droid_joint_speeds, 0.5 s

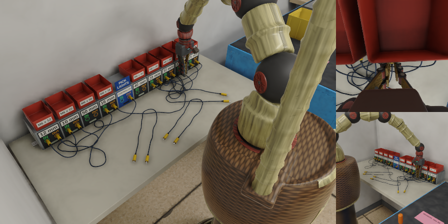R joints 39 54 28 56 0 42 -26, 592 -457 52, 0 0 -100, -24 -97 0, 11. Torso joints 422. Base. Camera -44 602 883, 43 -60 -68, -82 -57 -2

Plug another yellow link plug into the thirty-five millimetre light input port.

[-0.01, 0.04, -0.03, -0.05, 0.00, 0.05, -0.04, 1.00, 0.000, 0.000, 0.000, 0.000]
